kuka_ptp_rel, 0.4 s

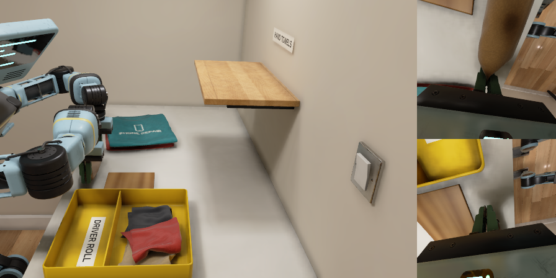R joints 131 5 -88 98 97 -91 3, 431 57 51, -1 1 -100, -100 0 1, 5. L joints 134 61 -92 125 97 -93 -27, 433 269 51, -1 1 -100, -100 1 1, 6. Torso joints 276. Base. Camera 669 -1016 661, 12 91 -40, 99 -11 5

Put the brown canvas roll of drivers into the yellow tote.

R: PTP_REL {A1 1.95, A2 0.09, A3 2.36, A4 -1.46, A5 2.20, A6 -2.47, A7 -1.10}
R: GRIP(0.0)
L: PTP_REL {A1 2.16, A2 -1.22, A3 2.23, A4 -1.77, A5 3.17, A6 -2.88, A7 -0.09}
L: GRIP(4.7)
